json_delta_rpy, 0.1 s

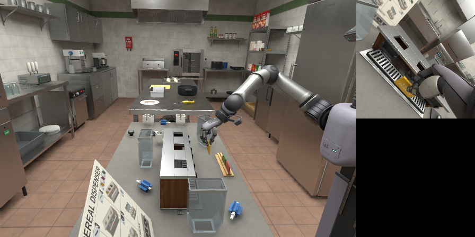R 571 -119 182, -1 -1 -100, 100 0 -1, 0, tips 13 32 104, 20 45 106, 5 45 105, -9 36 47. Base. Camera 740 656 563, -4 -94 -33, -100 4 2

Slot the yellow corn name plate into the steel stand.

{"arm": {"position": {"x": 10.9, "y": 17.6, "z": 7.5}, "grip": 0.00}}
